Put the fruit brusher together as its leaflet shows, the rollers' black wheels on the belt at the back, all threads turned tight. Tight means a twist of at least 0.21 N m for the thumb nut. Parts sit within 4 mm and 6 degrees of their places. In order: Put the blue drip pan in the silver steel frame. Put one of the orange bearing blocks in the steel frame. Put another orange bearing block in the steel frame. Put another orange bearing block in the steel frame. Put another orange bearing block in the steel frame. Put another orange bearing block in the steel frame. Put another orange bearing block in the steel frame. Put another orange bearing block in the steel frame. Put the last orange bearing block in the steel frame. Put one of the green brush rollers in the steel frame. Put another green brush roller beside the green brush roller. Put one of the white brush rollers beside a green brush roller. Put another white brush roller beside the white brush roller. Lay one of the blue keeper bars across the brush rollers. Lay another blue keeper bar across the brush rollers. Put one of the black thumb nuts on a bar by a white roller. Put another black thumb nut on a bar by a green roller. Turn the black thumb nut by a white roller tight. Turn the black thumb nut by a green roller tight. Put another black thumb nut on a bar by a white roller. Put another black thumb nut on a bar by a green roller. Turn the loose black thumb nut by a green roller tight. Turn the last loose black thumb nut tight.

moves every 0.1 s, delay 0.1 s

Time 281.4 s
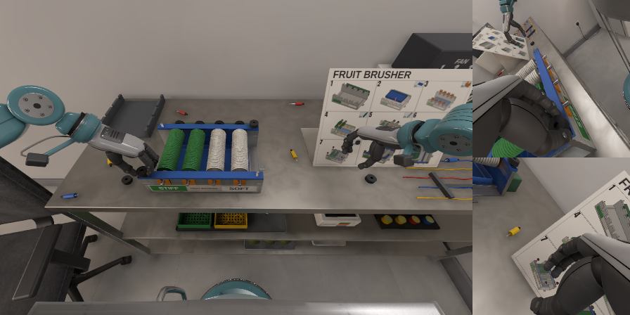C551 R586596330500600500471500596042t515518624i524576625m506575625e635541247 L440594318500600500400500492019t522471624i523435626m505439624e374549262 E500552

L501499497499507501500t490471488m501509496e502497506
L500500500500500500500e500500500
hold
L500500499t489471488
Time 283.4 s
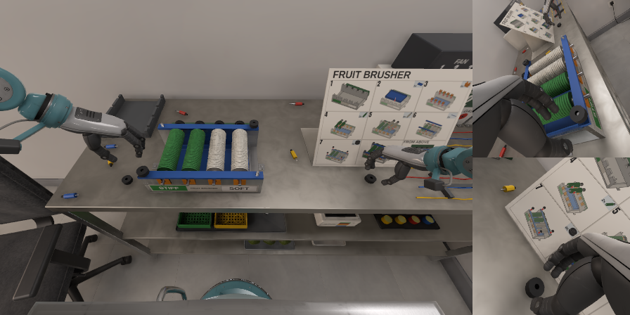C551 R609611326500600501471500596042t515518624i524576625m506575625e636537239 L431584324500600500409500458042t516482624i524424625m506424625e370543256 E500552

L475522513500469500500
L477520513500471500500
L481517510500476500500
L487512507500483500500
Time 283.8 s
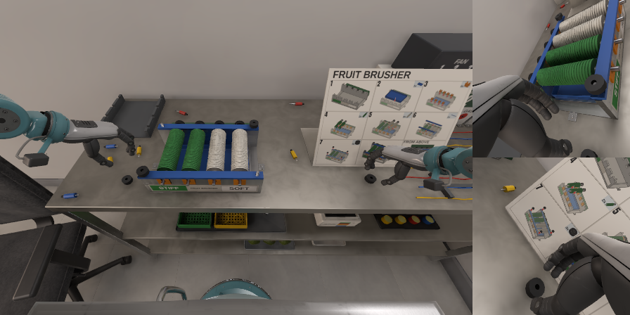C551 R609611326500600500471500596042t515518624i524576625m506575625e636537239 L420593329500600500437500422042t515482624i524425625m507424626e368542250 E500552

L493506504501491500500
hold
hold
hold
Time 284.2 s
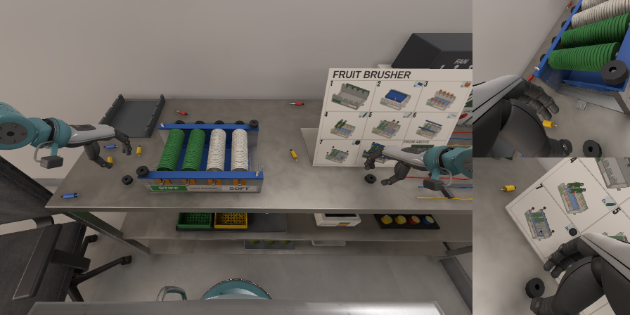C551 R609611326500600500471500596042t515518624i524576625m506575625e636537239 L416596332500600500451500413042t515482624i524425625m506424626e368542249 E500552

R500508501 L499508497500497500500
R499515502 L498517494499494500500
R499517502 L497525491499491500500
R500515501t500502500i500497500m500497500 L497528490500490500500
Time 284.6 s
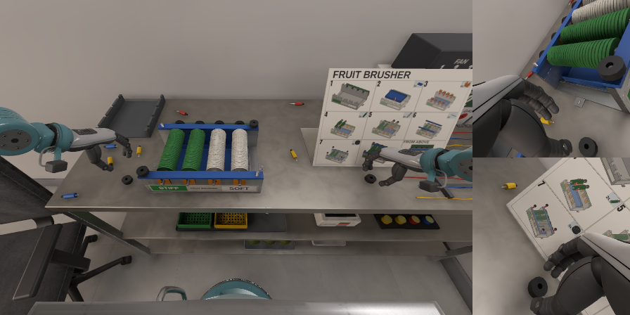C551 R609614327500600500471500596042t515518624i524576625m506575625e636538240 L416600330500600500455500411042t515482624i524425625m506424626e368542248 E500552

R500509500t500505500i500495500m500495500 L497525492501492500500
Ri500495500m500495500 L498518494500494500500
Rt500504500i500495500m500495500 L498510497
Rt500504500i500495500m500495500 L499503499500499500500
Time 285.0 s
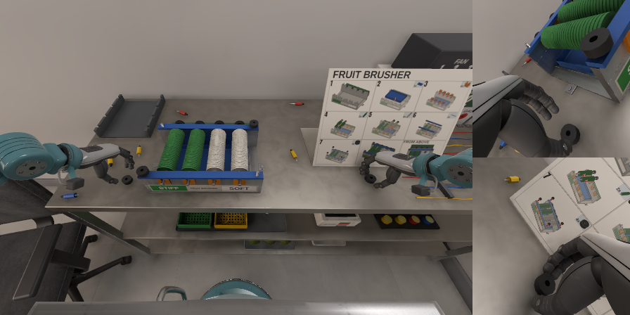C551 R609618327500600500471500596034t515522624i524571625m506571625e636540241 L415610327500600500466500406042t515482624i524425625m506424626e367543246 E500552

Ri500495500m500495500 L500500500
Rt500504500i500495500m500495500
Rt500504500i500495500m500495500
Rt500499500i500495500m500499500
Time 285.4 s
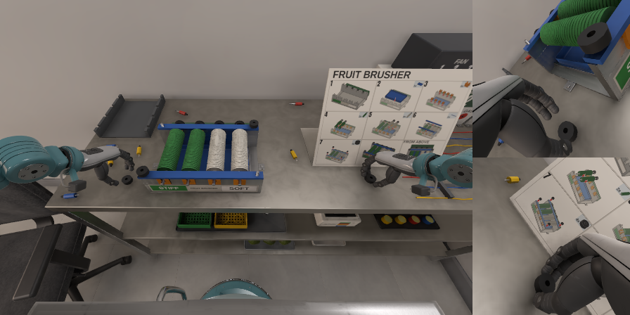C551 R609618327500600500471500596025t515525624i524565625m506565626e636540241 L415611327500600500467500406042t515482624i524425625m507424626e367543246 E500552

Rt500506498i499498499m500497498
R500499500500499500500t501514496i499496498m500494497
R499489500
R495477499500497500500i499495498
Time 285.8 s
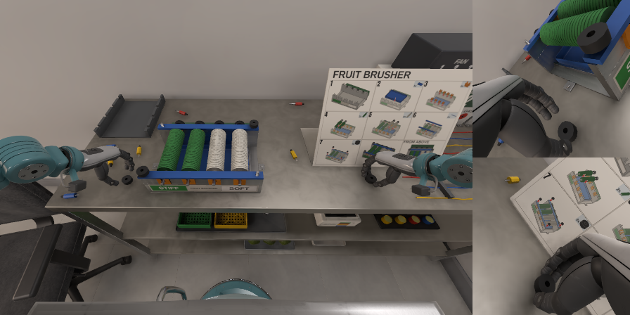C551 R609618327500600500471500596023t515526624i524564625m506564625e636540241 L415611327500600500467500406042t515482624i524425625m506424626e367543246 E500552

R479473497500490500500
R462474496500482500500
R451479495500477500500
R446482495500474500500
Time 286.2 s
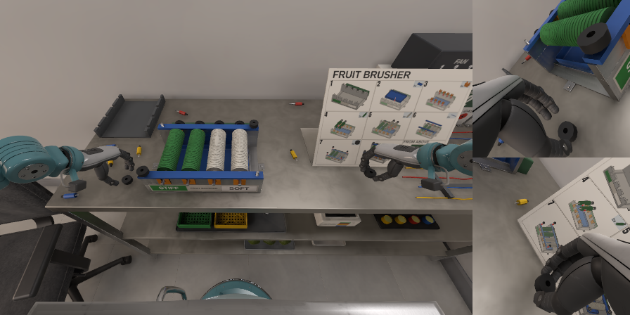C551 R600608326500600501457500590022t515527624i524564625m506564625e636538240 L415611327500600500467500406042t515482624i524425625m506424626e367543246 E500552

R445485494500473500500
R445485494499473500500
R444485494499473500500e490512532
R445484494500474500500
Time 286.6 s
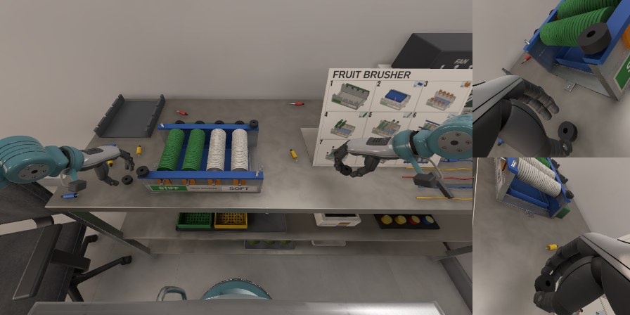C551 R577600323501600501426500567022t515527624i524564625m506564625e634543249 L415611327500600500467500406042t515482624i524425625m507424626e367543246 E500552

R447485494500475500500
R450486495500476501500
R460489496500481501500
R473492497500487500500
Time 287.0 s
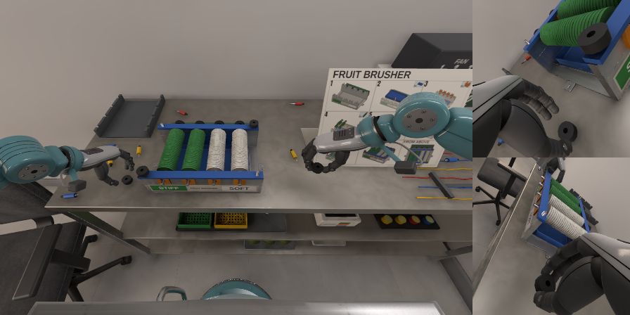C551 R554594321500600501406500534022t515527624i524564625m506564625e627548264 L415611327500600500467500406042t515482624i524425625m506424626e367543246 E500552

R486496498499493500500
hold
hold
hold
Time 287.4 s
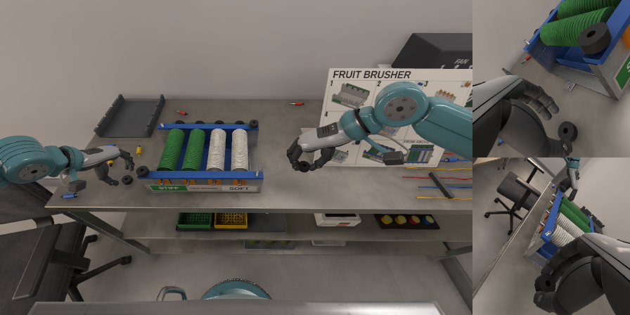C551 R546592320500600500402500522022t515527624i524564625m506564625e623550271 L415611327500600500467500406042t515482624i524425625m507424626e367543246 E500552

hold
L500508500
L500515500
L500517500
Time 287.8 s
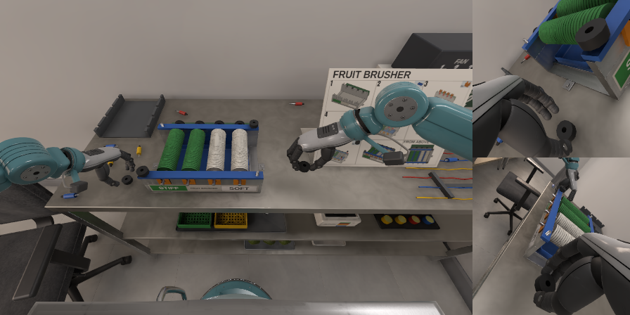C551 R546592320500600500402500522022t515527624i524564625m506564625e623550271 L415612327500600500467500406042t515482624i524425625m506424626e367544246 E500552

L500515500t500498500i500503500m500503500
L500509500t500495500i500505500m500506500
Li500505500
Lt500496500i500505500m500506500
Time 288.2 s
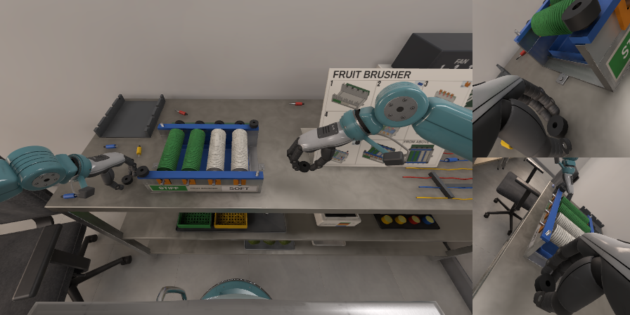C551 R546592320500600500403500522022t515527624i524564625m506564625e623550270 L415618327500600500467500406036t516479624i524428625m506428626e368546247 E500552

Lt500496500i500505500m500506500
Li500505500m500506500
Lt499496500i500505500m500506500
Lt499496500i500505500m500506500
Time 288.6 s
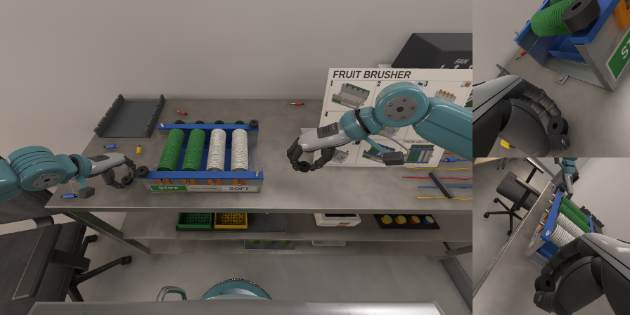C551 R546592320500600500403500522022t515527624i524564625m506564625e623550271 L415618327500600500467500406026t516475624i524434625m506435626e368546247 E500552

Lt499500500i500501500m500501499
Lt501493498i499503499m500503498
Lt502485496i499506498m499506497
Lt502481494i499508497m499509496
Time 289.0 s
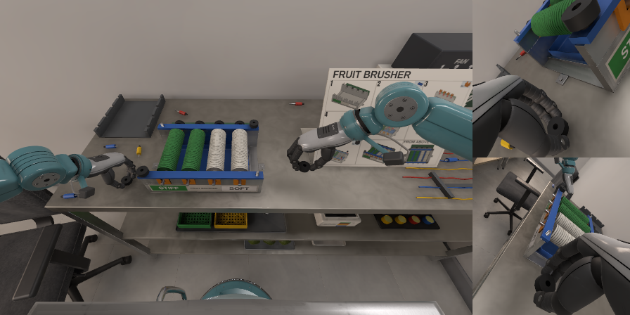C551 R546592320500600500403500522022t515527624i524564625m506564625e623550271 L415618327500600500467500406023t515474624i524436626m507437625e368546247 E500552

L500498500t502482495
L500486500i499510497
L502472503500499500500m500509497
L507460512500495500500
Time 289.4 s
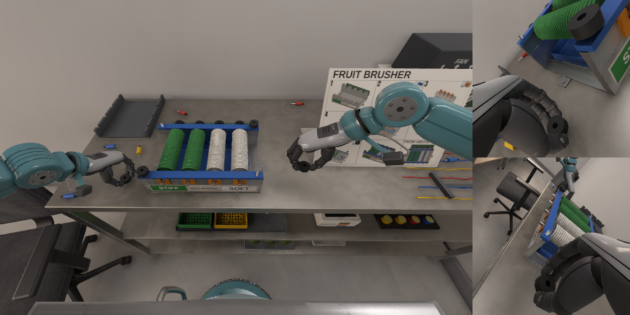C551 R546592320500600500403500522022t515527624i524564625m506564625e624550270 L415614327500600500467500406021t515473624i524436625m506438625e368545246 E500552

L514454522500491500500e504500518
L523459534500487500500e512511536
L529469543500484500500e522518552
L532475548500482500500
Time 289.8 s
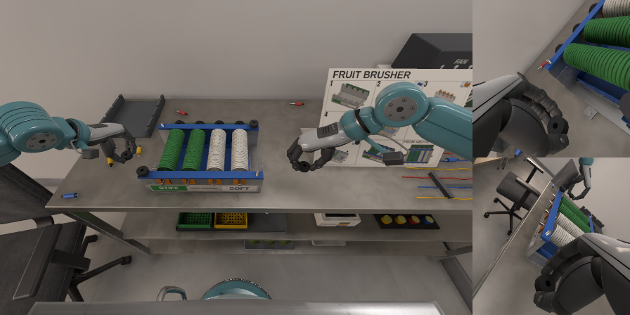C551 R546592320500600500403500522022t515527624i524564625m506564625e623550271 L422597338500600500482500402021t515473624i525437625m506438625e370546255 E500552

L532476549500481501500
L532477547500481501500
L530482544501483500500
L521498531501488500500
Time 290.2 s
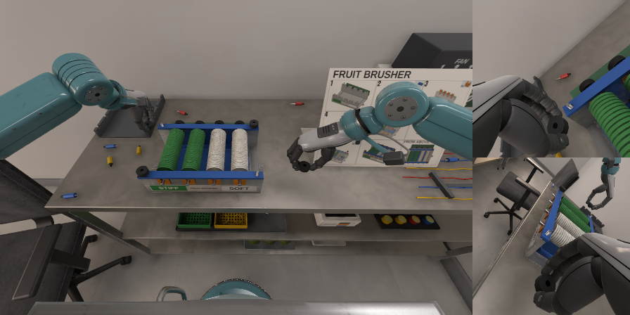C551 R546592320500600500403500522022t515527624i524564625m506564625e623550271 L436586358500600499510499400021t515473624i525437625m506438625e386552280 E500552

L511513517500493501500
L503513507
L500506502501499500500
L500501500
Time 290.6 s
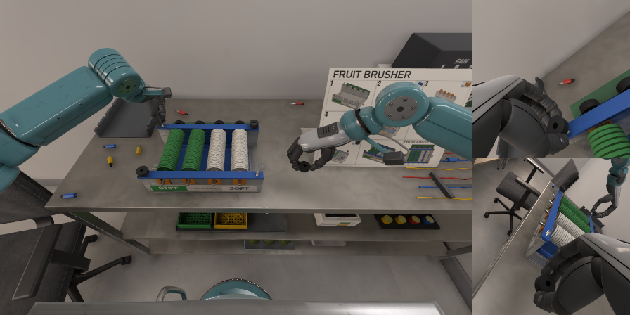C551 R546592320500600500403500522022t515527624i524564625m506564625e623550270 L441589365500600499519499402021t515473624i525437625m506438625e396554288 E500552

hold
hold
L498501500501501498500
L497502501502501497500
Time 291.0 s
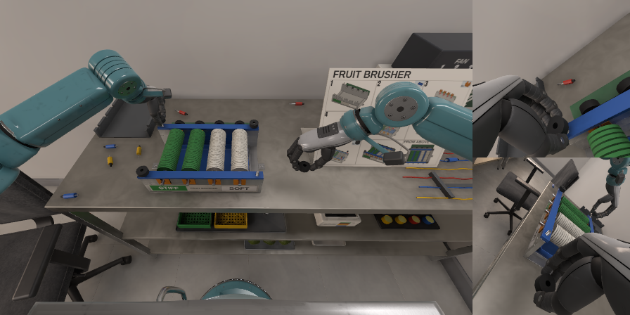C551 R546592320500600500403500522022t515527624i524564625m506564625e623550270 L441589365500600500519500402021t515473624i525437625m506438625e396554288 E500552

L498503501
L499504500
L500505500
L500506500
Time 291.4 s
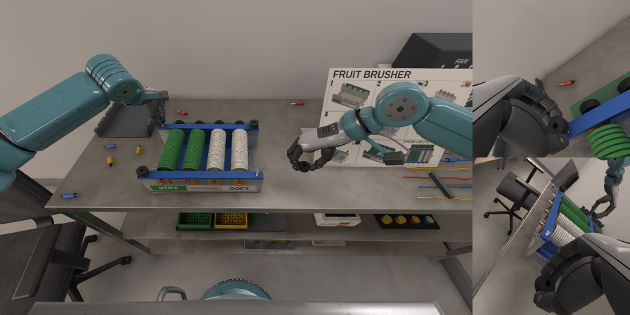C551 R546592320500600500403500522022t515527624i524564625m506564625e623550270 L440591366503600502518501402021t515473624i525437625m506438625e394555287 E500552

L500506500
L500505500
hold
hold
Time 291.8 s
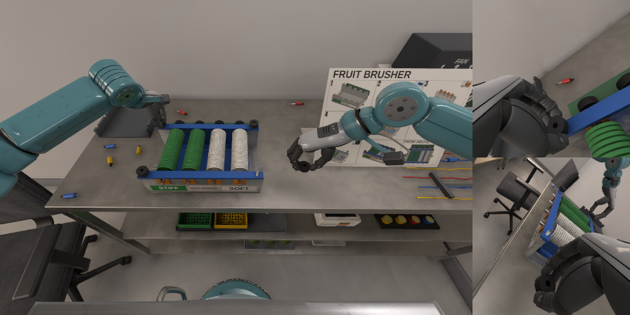C551 R546592320500600500403500522022t515527624i524564625m506564625e623550270 L440593366502600502518501402021t515473624i525437625m506438625e394556286 E500552

Lt502486497i498508498m500506498
Rt500512497i500495499 Lt501495499i499503499m500502499
Lt500501500i500499500m500499500
Lt500501500m500499500
Lt500502500i500498500m500499500
Lt500502500i500498500m500498500
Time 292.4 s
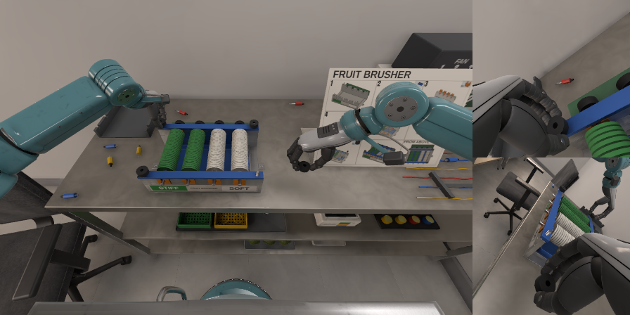C551 R546592320500600500403500522022t515527624i524564625m506564625e623550271 L440593366502600502518501402024t515474624i525435626m506437626e394556286 E500552

Lt500506500i500493500m500493500
Lt500505500m500490499
Lt500502500m500493500
Li499499500m500497500
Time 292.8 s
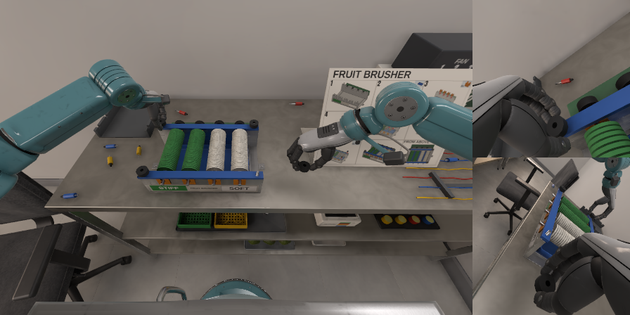C551 R546592320500600500403500522022t515527624i524564625m506564625e623550271 L440593366503600502518501402035t515479624i525429626m506430625e394556286 E500552

L499499501
L494496505503499502500m500501500
L488494509507499504500
L488495512507500504500
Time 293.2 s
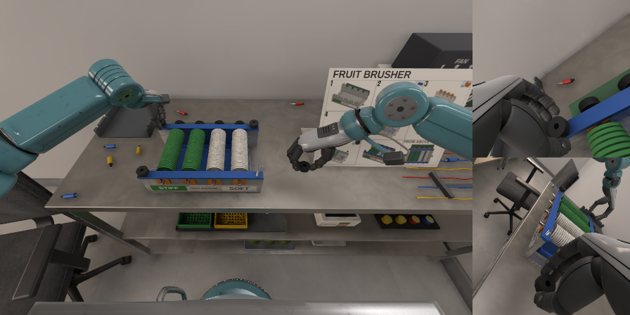C551 R546592320500600500403500522022t515527624i524564625m506564625e623550270 L439592367501600503519503402037t515479624i524428626m506427625e394556286 E500552

L491497515506500502500e500496501
L499498518t500494500
L506499517t502491500
L515500512t505491500
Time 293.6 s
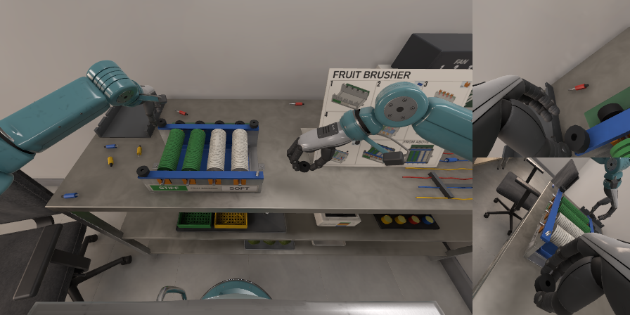C551 R546592320500600500403500522022t515527624i524564625m506564625e624550271 L435591373498599511519512402042t511485624i524428626m506428625e394555287 E500552

L520500506t508492500
L521501498t509498500
L517502490t507503501
L508501485t504505501
